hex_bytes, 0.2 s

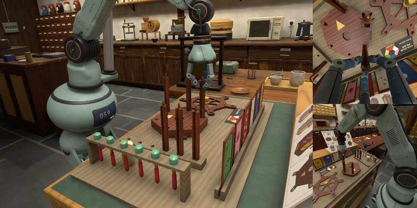R 155 233 784, 2 100 0, 100 -2 -3, 15, tips 0 -15 146, 14 8 146, -14 8 146. Base. Camera 1212, -2 36 93, 100 6 0

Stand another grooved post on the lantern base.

8008007EE800800800DD980079D82288584383678184182F800800800
